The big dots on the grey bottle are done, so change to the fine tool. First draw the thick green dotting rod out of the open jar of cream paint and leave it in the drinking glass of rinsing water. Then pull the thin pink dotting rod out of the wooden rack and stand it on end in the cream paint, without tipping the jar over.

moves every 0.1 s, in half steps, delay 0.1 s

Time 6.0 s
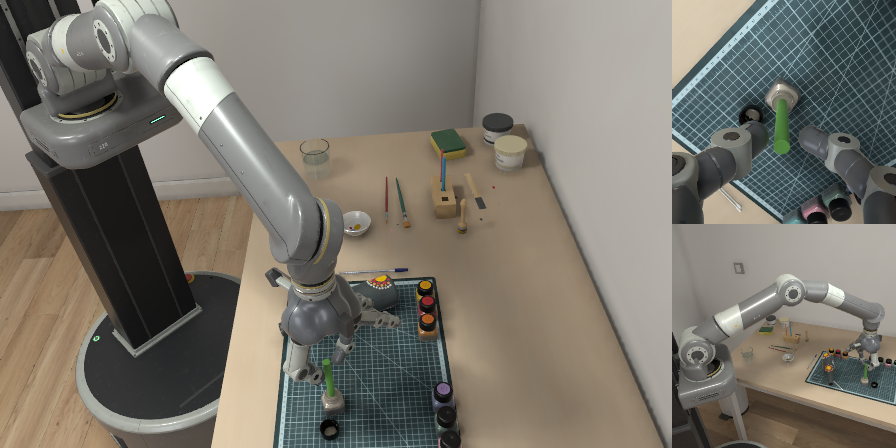C540 R477694392500600500570500571018t500478676i530625657m500519678r470625657e418582459

Rt500505500m500495500
Rt500505500m500495500
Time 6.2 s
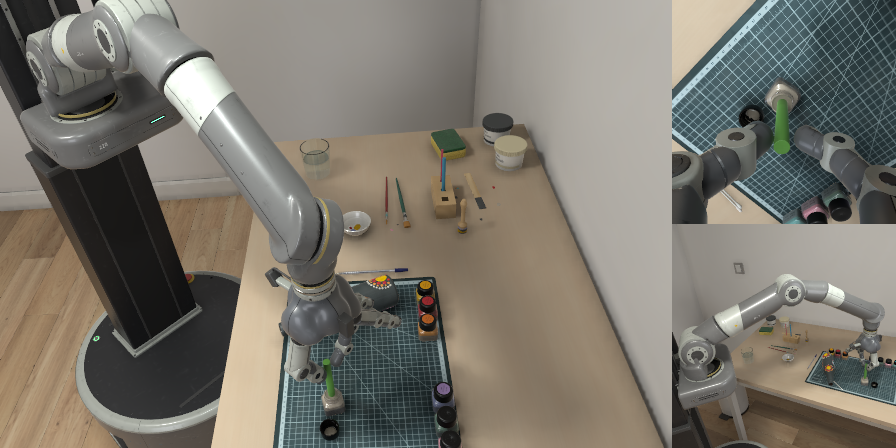C540 R477694392500600500570500571013t500481676i530625657m500517678r470625657e418582459

Rt500505500m500495500
Rt500502500m500498500
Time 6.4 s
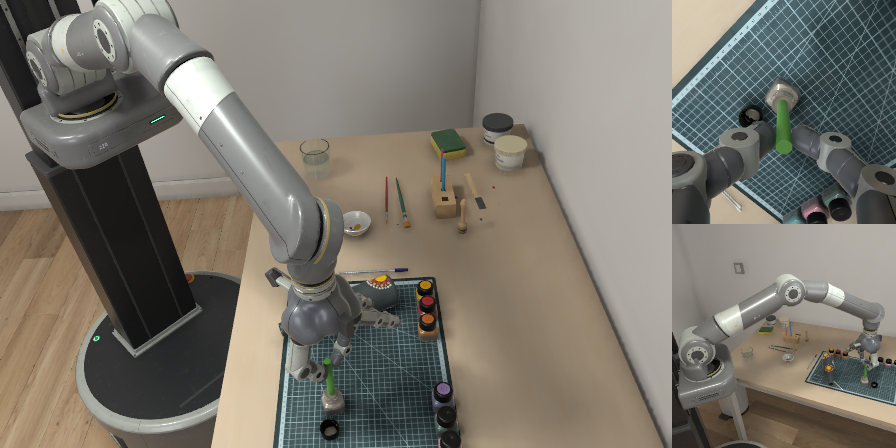C540 R477694392500600500570500571009t500483676i530625657m500515678r470625657e418582459

Rt500502499i500499501m500495498r500499501
Rt500505498i500495504m500491496r500495504
